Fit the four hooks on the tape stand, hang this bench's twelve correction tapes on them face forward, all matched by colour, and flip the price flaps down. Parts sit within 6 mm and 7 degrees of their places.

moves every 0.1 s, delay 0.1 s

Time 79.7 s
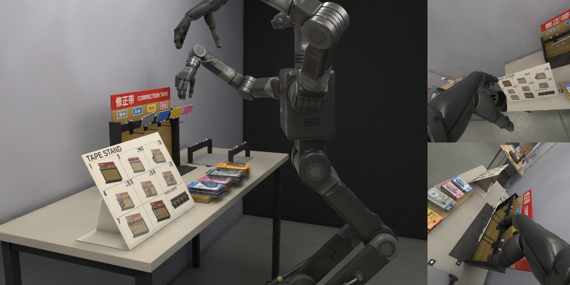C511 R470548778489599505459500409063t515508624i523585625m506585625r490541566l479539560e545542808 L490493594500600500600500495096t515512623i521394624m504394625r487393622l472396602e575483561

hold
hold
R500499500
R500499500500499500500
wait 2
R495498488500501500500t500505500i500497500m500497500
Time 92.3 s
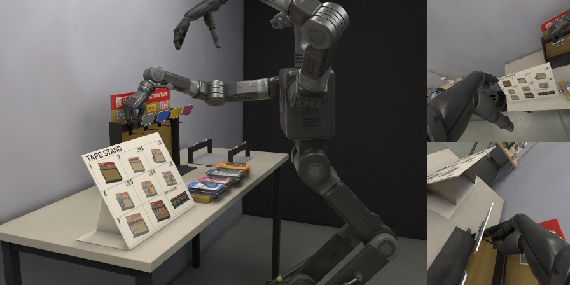C511 R422570698485598509446500416000t515543624i524549625m505549625r490542556l478542551e504544753 L489494593500600501600500495096t515512623i521394624m504394625r487393622l472396602e575482561

hold
Rt501511496i498493497
Rt501513495
hold
Rt501511496i498494498m500495497
Rt501512496i497493498m500494497
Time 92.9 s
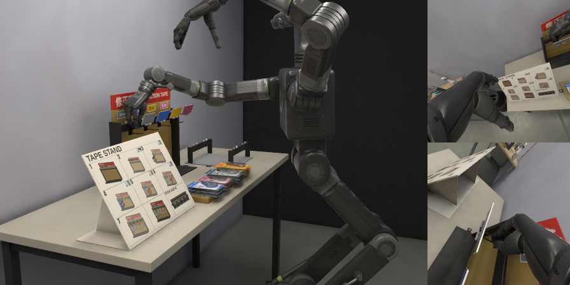C511 R423570699485598509446500416000t515543624i524550626m506549625r490543556l478542551e504544754 L489494593500600501600500495096t515512623i521394624m504394625r487393622l472396602e575482561

Rt501512495
Ri497492497
Rt501513495
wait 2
Rt501507497i499496498m500498498r500499502l500499501
Rt500496499i500506500m500507499r500499504l501499503
Rt500489501i500510500m500511500r501497507l501498507
Rt500488501i500511501m500512501r500498508l501499505
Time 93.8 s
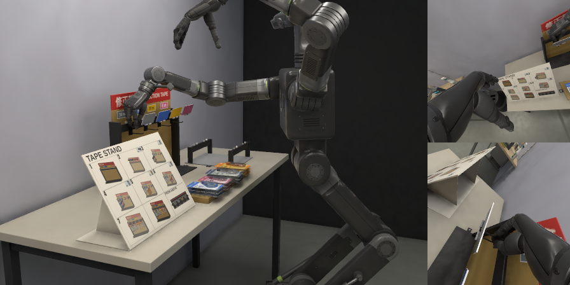C511 R423570699485598509446500416000t515542623i524552625m506552624r490542559l478541553e504544754 L489494593500600501600500495096t515512623i521394624m504394625r487393622l472396602e575482561

Ri500509500
Rl500500502
Rm500501500
R501497501r500500501l500500502
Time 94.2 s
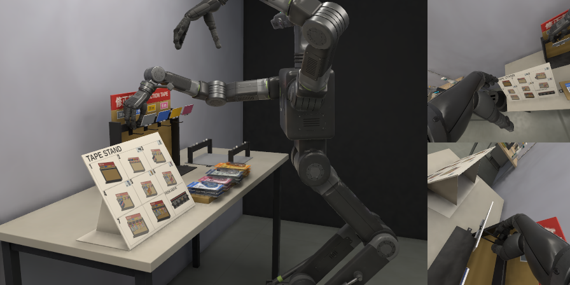C511 R423570699485598509446500416016t515531624i524562625m506562626r490540565l479540558e504544754 L489494593500600501600500495096t515512623i521394624m504394625r487393622l472396602e575482561

R501488501
R502477501t500498500i500502500m500503500l500499501
R504465501500499500500t500492500i500508500m500508500
R509460502500497499500t500487500i500513500m500513500
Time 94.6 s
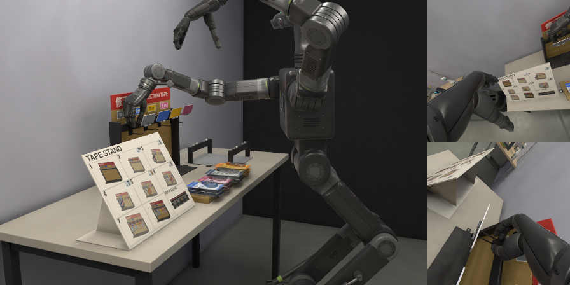C511 R423564699485598509446500416019t515530624i524564625m506564626r490540566l478539559e504540753 L489494593500600501600500495096t515512623i521394624m504394625r487393622l472396602e575482561

R520461505499493498500t500483500i500516500m500516500
R529469508498490497500t500484500i500516500m500516500
R528480509498491497500
R520489507499494497500t500494500
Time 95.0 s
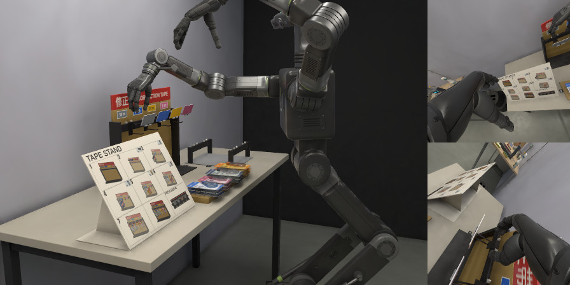C511 R431550700487599506455500411055t515512625i524582625m506582626r490540566l478539559e505536758 L489494593500600501600500495096t515512623i521394624m504394625r487393622l472396602e575482561

R512495504500496498500
R507497502
hold
hold
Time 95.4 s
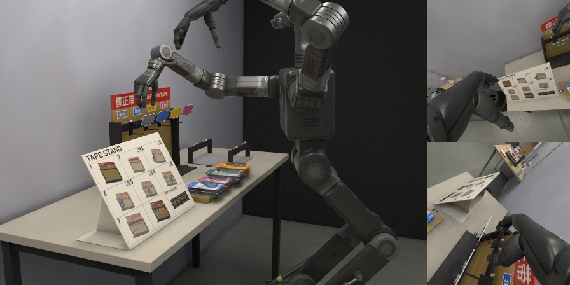C511 R435548701489599506459501409062t515508625i524585625m506585626r490540566l478539559e505536759 L489494593500600501600500495096t515512623i521394624m504394625r487393622l472396602e575482561

hold
hold
hold
hold
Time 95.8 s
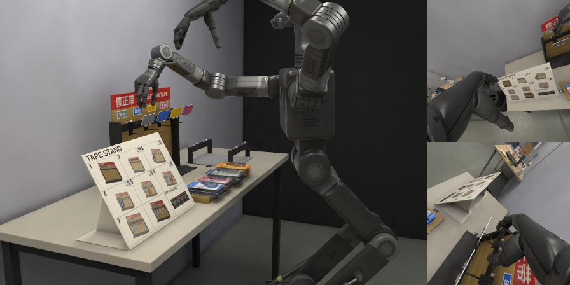C511 R435548702489599506459501409062t515508625i524586625m506585626r490540566l478539559e505536759 L489494593500600501600500495096t515512623i521394624m504394625r487393622l472396602e575482561

hold
B498500495
B494501481
R502498501 B489503463
B485504448
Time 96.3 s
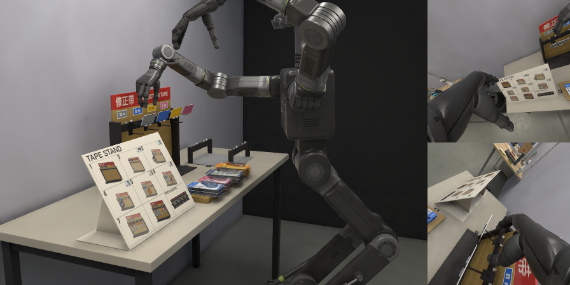C511 R438549709490599506454501411062t515508625i524586625m506585626r490540566l478539559e511536763 L487494598500600501599500490096t515512623i521394624m504394625r487393622l472396602e571483561

B483504442
B483504445
B487503457
B493501476
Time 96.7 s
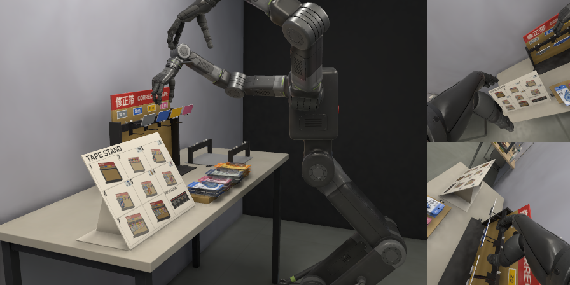C511 R452548729490599508441500419062t515508625i524586625m506585626r490540566l478539559e531536771 L483493612500600500597500475096t515512623i521394624m504394625r487393622l472396602e560482563

hold
hold
hold
hold
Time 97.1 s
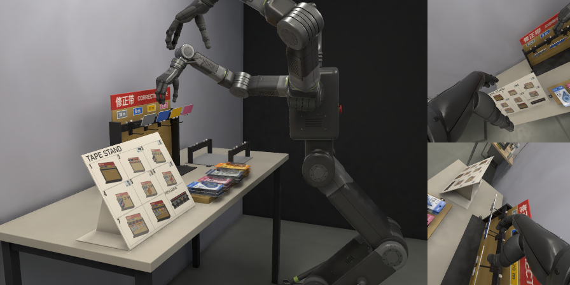C511 R452549730491599508440501420062t515508625i524586625m506585626r490540566l478539559e533536772 L482494613500600500596500474096t515512623i521394624m504394625r487393622l472396602e559482563

hold
R505498500500499501500
R515499495501496502500
R528500489502492504500t500498500i500502500m500502500
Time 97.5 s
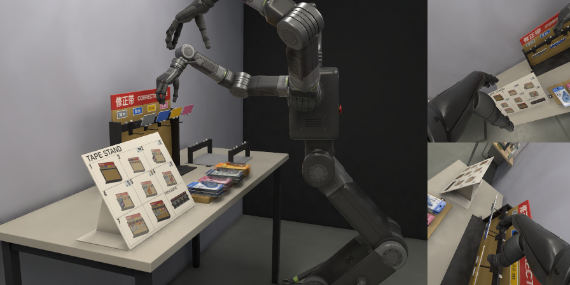C511 R454548729489599508442500419062t515508625i524586625m506585626r490540566l478539559e534537773 L482494613500600501596500474096t515512623i521394624m504394625r487393622l472396602e559482563

R542503484503489506500
R551508482503487507500m500502500
R554518483503489505500
R551527487501492502500
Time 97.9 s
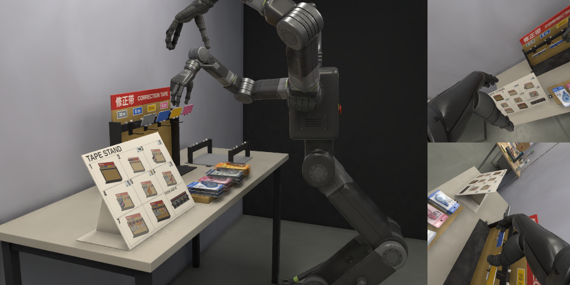C511 R473552722479597510456500410066t515506625i524587625m506587626r490540566l478539559e541546782 L482494613500600501596500474096t515512623i521394624m504394625r487393622l472396602e559482563

R544536491500495499500
R540542494499498497500e524527518
R537545496e526526517
R537546496498500497500
